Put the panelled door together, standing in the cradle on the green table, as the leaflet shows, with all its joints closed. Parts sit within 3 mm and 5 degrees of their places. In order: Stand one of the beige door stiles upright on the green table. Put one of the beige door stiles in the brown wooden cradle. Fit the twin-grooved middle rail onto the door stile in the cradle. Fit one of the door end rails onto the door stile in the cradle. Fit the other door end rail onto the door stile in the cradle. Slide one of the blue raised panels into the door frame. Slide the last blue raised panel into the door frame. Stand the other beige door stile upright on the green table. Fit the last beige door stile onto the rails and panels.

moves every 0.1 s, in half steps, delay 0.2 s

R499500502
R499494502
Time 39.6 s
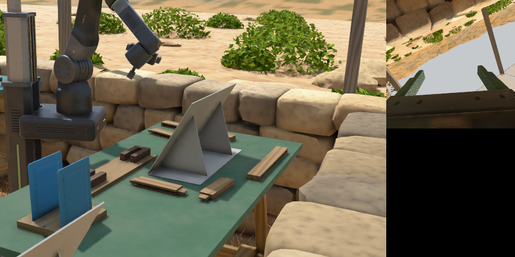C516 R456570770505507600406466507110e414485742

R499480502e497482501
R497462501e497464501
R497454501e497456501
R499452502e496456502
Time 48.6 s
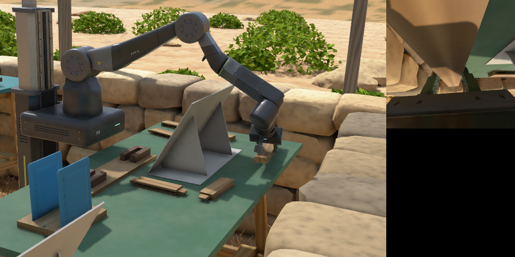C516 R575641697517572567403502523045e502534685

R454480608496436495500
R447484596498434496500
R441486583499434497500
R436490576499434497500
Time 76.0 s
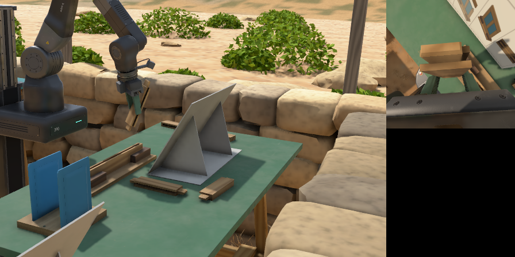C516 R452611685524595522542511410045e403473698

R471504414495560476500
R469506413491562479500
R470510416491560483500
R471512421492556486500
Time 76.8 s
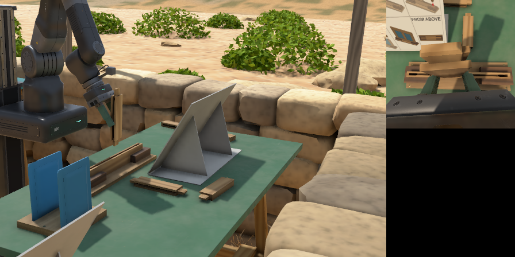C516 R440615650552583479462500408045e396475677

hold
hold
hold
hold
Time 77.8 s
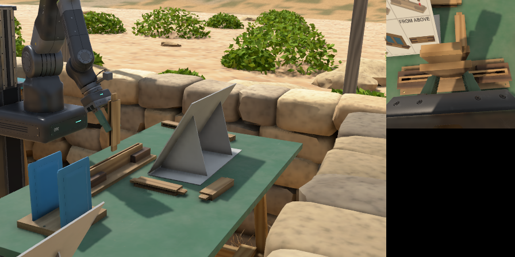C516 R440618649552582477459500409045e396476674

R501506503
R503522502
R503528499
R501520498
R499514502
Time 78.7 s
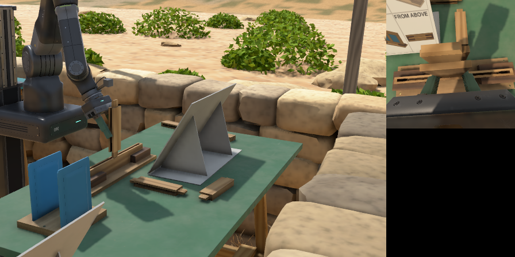C516 R441623649553581476459500409045e399482664

hold
hold
R499500502502500501500
R499488502500500500500
R501486503
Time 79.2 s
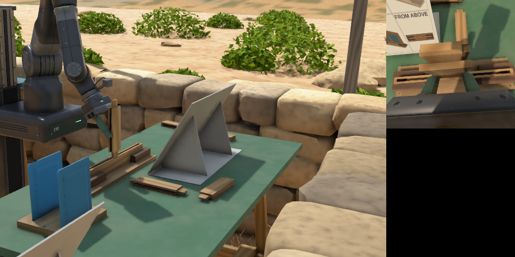C516 R440623649553581476459500409045e399482665

hold
hold
hold
R496498500
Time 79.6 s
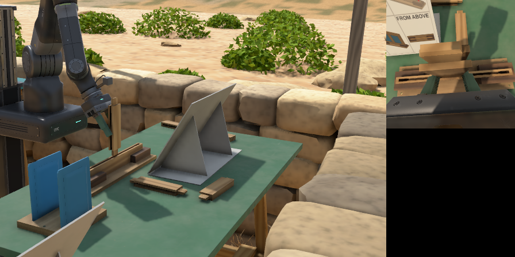C516 R441622649553581476459500409045e398480667

R491498499
R493502500
R496508502
R499514502
R499516502
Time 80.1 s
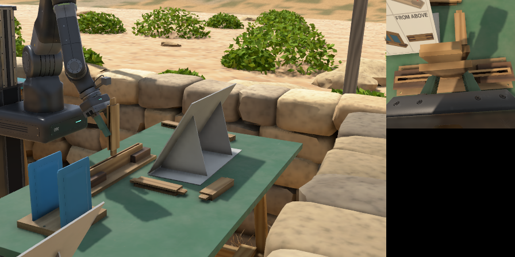C516 R440622649553581476459500409045e398481665

R499510502
hold
hold
R499508502
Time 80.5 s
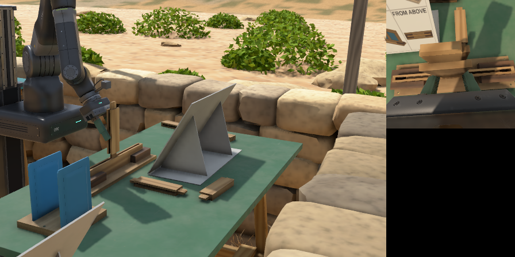C516 R440625649553581476459500409045e399483662

R499516502
R499518502
R499514502
R497508501
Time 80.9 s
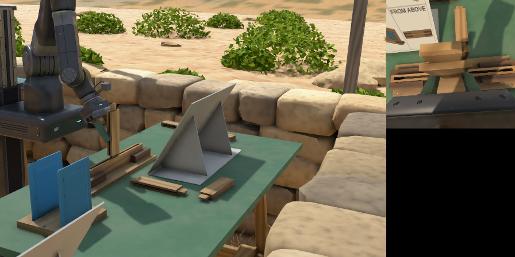C516 R440627649553582476459500409045e400486657

hold
hold
R500502500500500500527
hold
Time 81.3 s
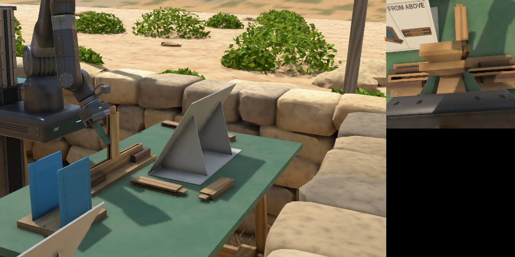C516 R439629649553581476459500409045e400488656

hold
hold
hold
hold
R498494503
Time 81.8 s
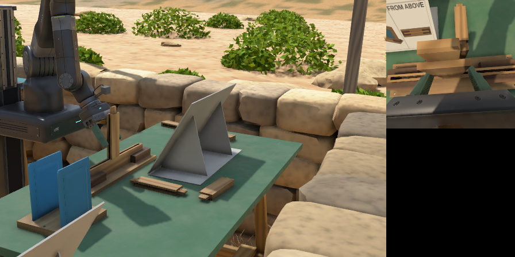C516 R439629648553581476459500409072e401488655

R492480507
R481462510
R465446510501500498500
R451440502505500496500
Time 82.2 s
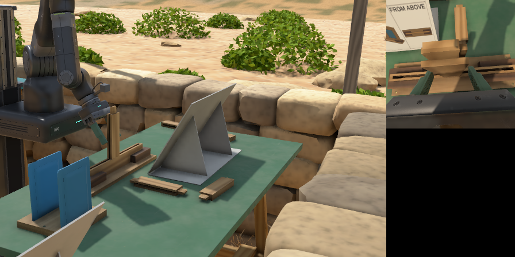C516 R437625649553581476459500409072e397483661

R443458472514498492500
R442480441520498489500
R464486422527498493500
R495480416531496499500
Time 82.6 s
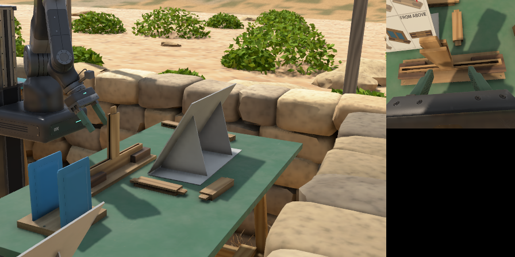C516 R426616644559579484460511409072e385476669

R537476424526496510500
R573478433520498518500
R597486447510498522500
R606500460503500523500
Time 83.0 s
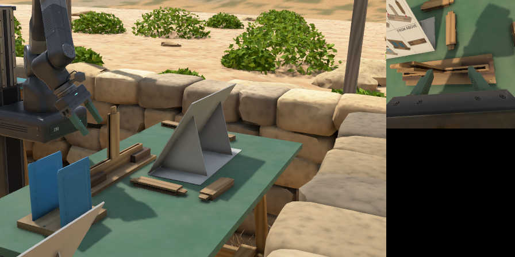C516 R432611627555584502462527412072e390478667

R608518472498502524500
R606536480493502524500
R598558490488502521500
R587576497486502520500
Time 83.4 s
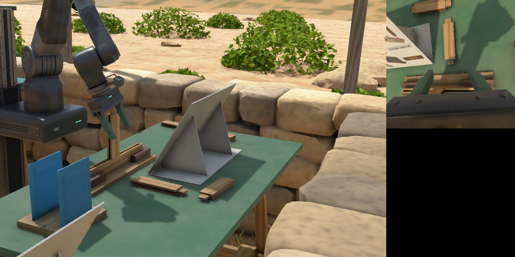C516 R456614619538592502457520412072e408484667

R569584500486502517500
R551586504487500515500
R531570506490500510500
R517550507492500507500
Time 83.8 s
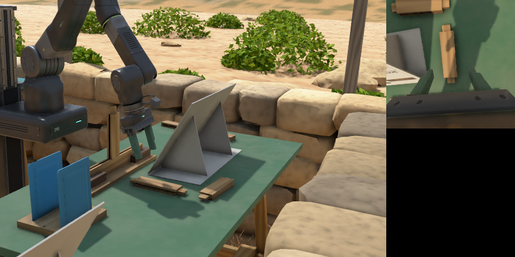C516 R472632619525597493455505411072e428498665

R504526505
hold
hold
hold
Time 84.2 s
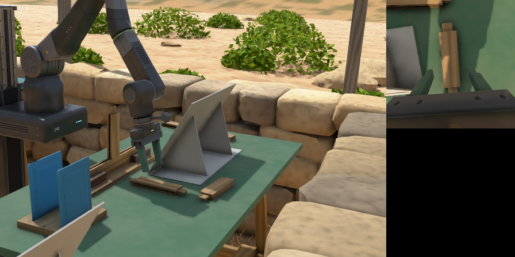C516 R475639619522597489455500411072e434503665

hold
R497498501
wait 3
R500516500
R503536499
R506552501
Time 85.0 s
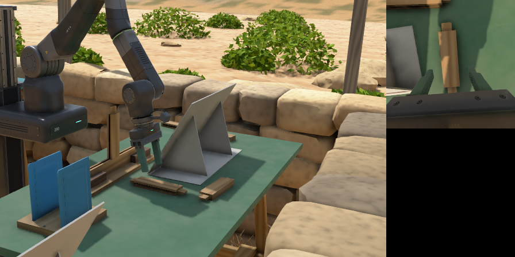C516 R474639619522597489455500411072e434504664

R506556501
R502548501
R499536502
R499518502
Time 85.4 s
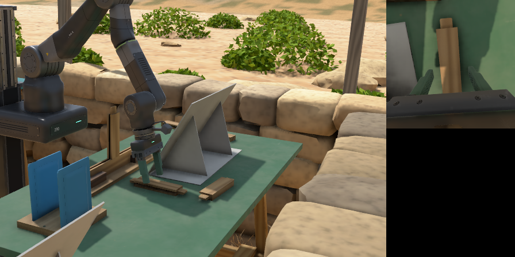C516 R476651619522597489455500411072e440512661

R499504502
hold
hold
R497498501500500500460
R499498502500500500460
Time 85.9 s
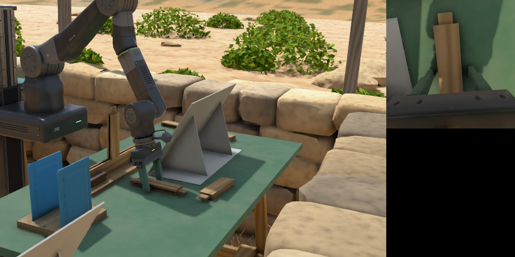C516 R476655619522597489455500411072e441514660

R499498502500500500460
R499500502500500500460
R497500501500500500460
R499500502500500500490
R499496502500500500490
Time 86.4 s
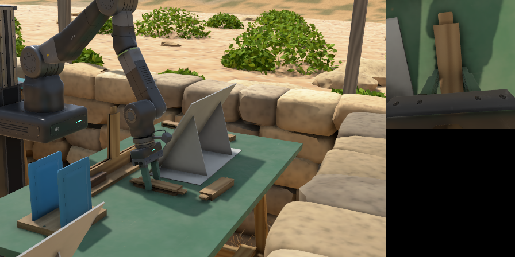C516 R476655619522597489455500411045e441514660

R497478501502502501490
R495456501503506502500
R483440502512522503500
R470432504522538501500
R466432503530548501500
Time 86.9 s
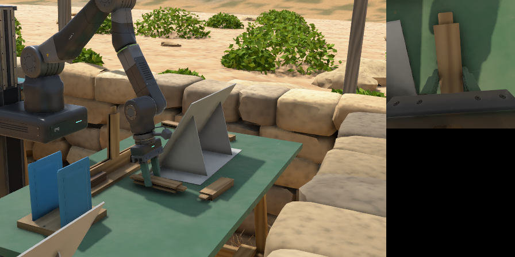C516 R475649619520597491451502413045e437508662

R463438504533554503500
R463442504536554502500
R463444504537554500500
R463446504536554498500
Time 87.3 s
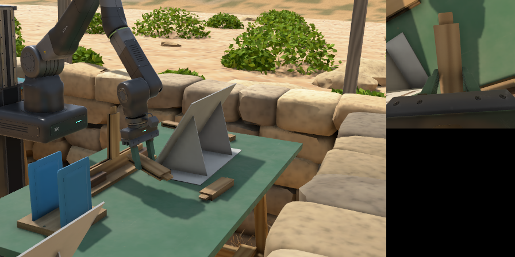C516 R467635620518598506423518439045e426499660

R463450504536554498500
R466454503535554495500
R467456502536554493500
R467460502535554490500
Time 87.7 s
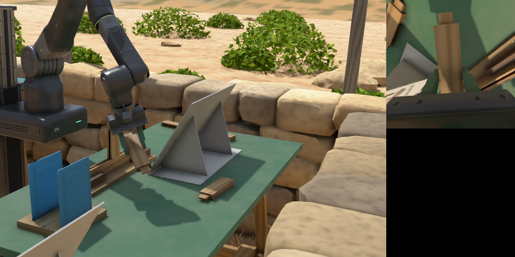C516 R459624620526594523406530482045e415494657

R467462502534554489500
R467464502534554489500
R468468500533552487500
R469472498532552484500
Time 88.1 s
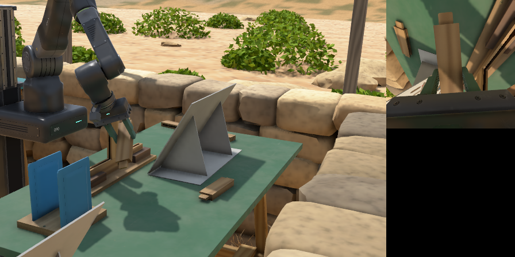C516 R452615620544584532411535530045e404490653

R468474495531554483500
R467478497530554480500
R467482497528554479500
R466484494526552478500
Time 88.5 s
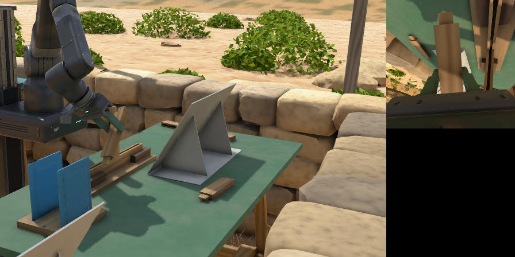C516 R445609619567569528437532571045e392488650

R466488492526552476500
R464492491524554475500
R462496490522554474500
R462500490520554473500
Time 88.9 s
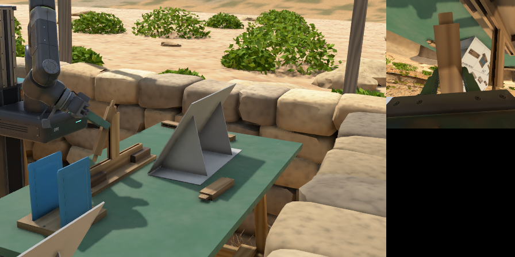C516 R438607617585551509477522595045e381489646

R460504489519554472500
R463508488513552473500
R465512489509546475500
R475518495507532483500
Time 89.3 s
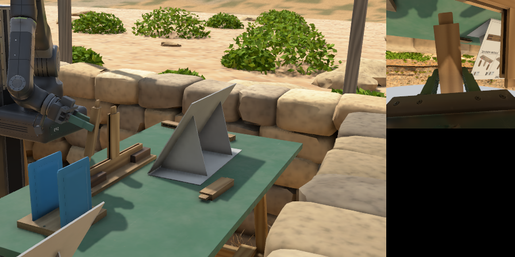C516 R429607614592533478521508597045e371495637

R486524496503518490500
R496516500
hold
R501500503500500500500
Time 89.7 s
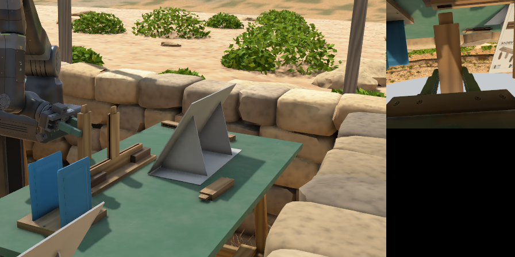C516 R424612612588525460542500591045e367503629

hold
hold
R503500502
R505502503
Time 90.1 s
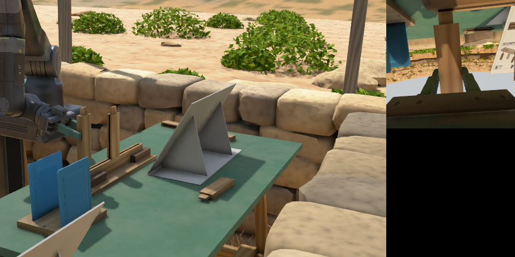C516 R424612612588525460542500591045e367503629

R503506502
R501510503
R501514503
R501514503
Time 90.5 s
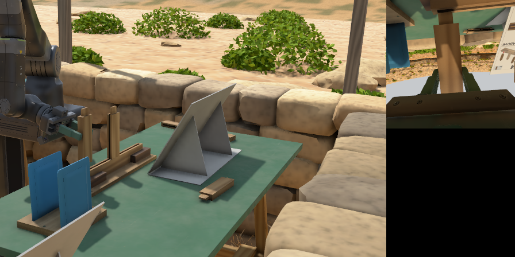C516 R425613612588525460542500591045e367505628

R501512503
hold
hold
R501498503501500503500
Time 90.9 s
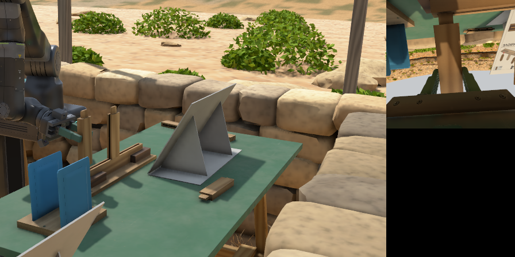C516 R425614612589523459542500591045e367507626

R501486503500500500500
R501484503
hold
hold
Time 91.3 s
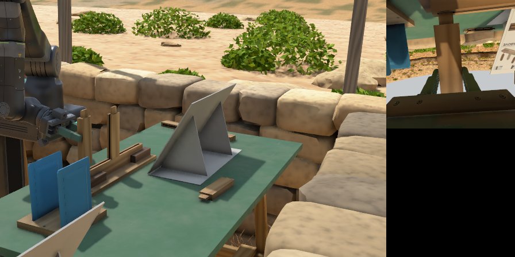C516 R425613612588523459542500591045e367505628

R499498502
R499500502
R499506502
R500512500
R500514500
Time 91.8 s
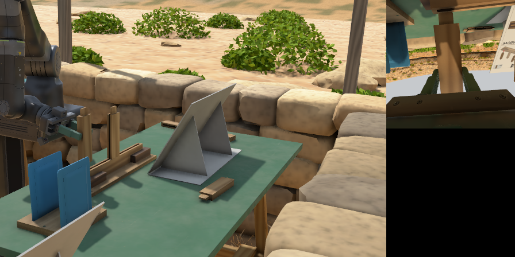C516 R425613612589523459542500591045e367506627

R499512502
R499506502
R501502503
R501500503
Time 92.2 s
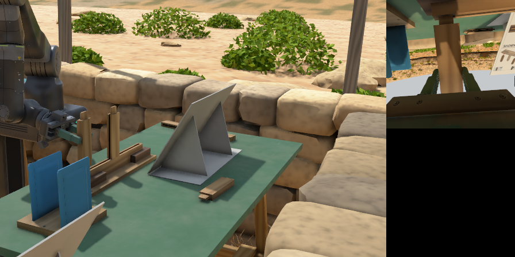C516 R425616612589523459542500591045e366509625

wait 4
R502498504
hold
hold
hold
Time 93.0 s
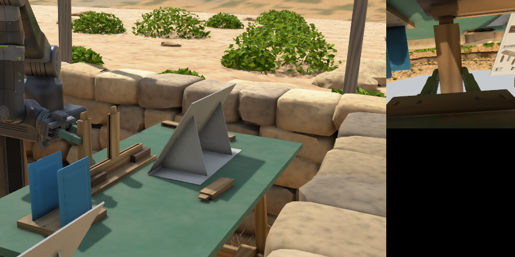C516 R425616612588523459542500591045e367509625

R501508503
R501516503
R499518502
R499514502
R501508503
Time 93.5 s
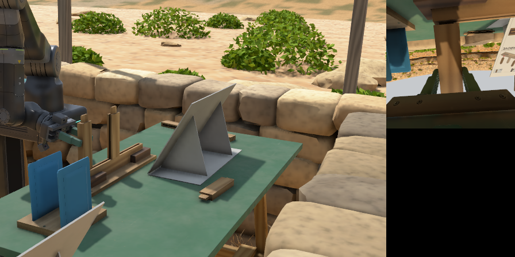C516 R425619612588523459542500591045e367512623

hold
hold
R502504501502500501527
hold
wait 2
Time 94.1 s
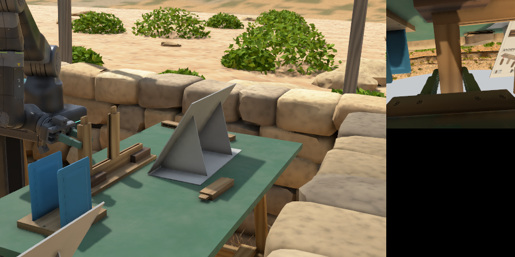C516 R425619612589522459542500591045e367513622

hold
hold
R496498502
R482490511
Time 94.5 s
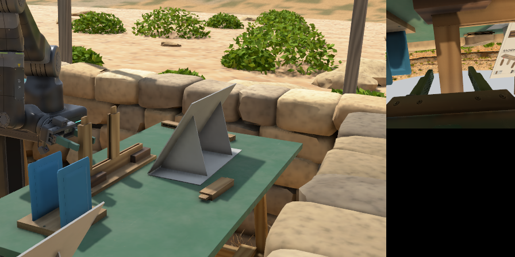C516 R425620612589523459542500591072e367513622

R467478518
R457456519502492504500
R459438516504482509500
R492420502505468519500
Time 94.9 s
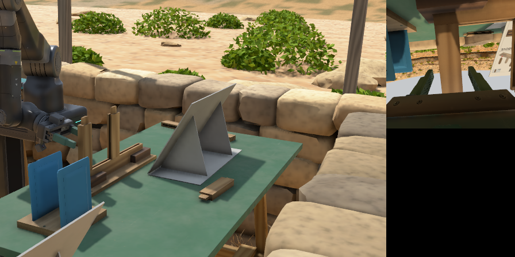C516 R420616615589523460541499591072e361507627

R530412485507454527500
R562420476508444530500
R582438473506442529500
R600464474504444525500
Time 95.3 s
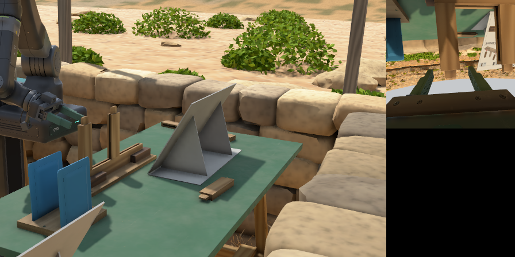C516 R421599614592538487514499599072e370485650

R609486479501450522500
R612510486502456517500
R613524491499462513500
R611538492497466510500
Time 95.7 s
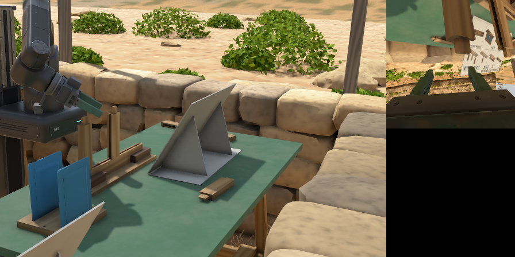C516 R443593608580554525473495596072e388488650

R609546496496470507500
R605552498497474505500
R602556499497476505500
R600560502495476504500
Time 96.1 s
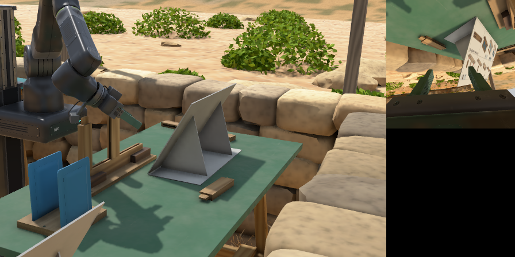C516 R468602606567561543450493586072e407501642

R599562504495478501500
R598564506495480501500
R597568507493480500500
R595568511493478500500
